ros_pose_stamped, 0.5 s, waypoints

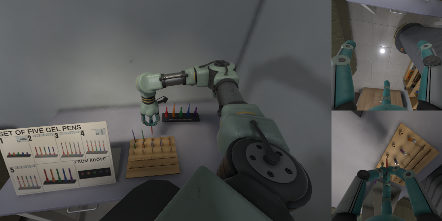R 463 -331 158, 1 0 -100, -77 64 -1, 0, tips 0 -8 146, 7 4 146, -6 3 146. L 359 269 369, 0 1 -100, 0 -100 -1, 142, tips 0 82 147, 71 -41 147, -71 -41 147. Base. Head -45 42. Camera 85 -59 664, 52 -52 -67, -71 -71 0
right_pose: {position: {x: 0.4628, y: -0.3306, z: 0.1583}, orientation: {x: -0.427, y: 0.904, z: -0.003, w: 0.002}}
right_gripper: {position: 0.0000}
right_thumb: {thumb_x: 0.0000, thumb_y: -0.0083, thumb_z: 0.1461}
right_index: {index_x: 0.0074, index_y: 0.0042, index_z: 0.1460}
right_middle: {middle_x: -0.0064, middle_y: 0.0034, middle_z: 0.1461}
left_pose: {position: {x: 0.3591, y: 0.2686, z: 0.3694}, orientation: {x: -1.000, y: 0.002, z: -0.001, w: 0.003}}
left_gripper: {position: 0.1421}
left_thumb: {thumb_x: 0.0000, thumb_y: 0.0820, thumb_z: 0.1466}
left_index: {index_x: 0.0711, index_y: -0.0410, index_z: 0.1465}
left_middle: {middle_x: -0.0711, middle_y: -0.0410, middle_z: 0.1465}
base: {forward: 0.0000, left: 0.0000, turn_left: 0.000}
head: {pan: -0.783, tilt: 0.734}

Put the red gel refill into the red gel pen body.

right_pose: {position: {x: 0.5404, y: -0.5117, z: 0.2253}, orientation: {x: -0.393, y: 0.920, z: -0.001, w: 0.002}}
right_thumb: {thumb_x: 0.0000, thumb_y: 0.0016, thumb_z: 0.1408}
right_index: {index_x: -0.0050, index_y: -0.0033, index_z: 0.1381}
right_middle: {middle_x: 0.0056, middle_y: -0.0036, middle_z: 0.1384}
left_pose: {position: {x: 0.3592, y: 0.2683, z: 0.3695}, orientation: {x: -1.000, y: 0.002, z: -0.001, w: 0.003}}
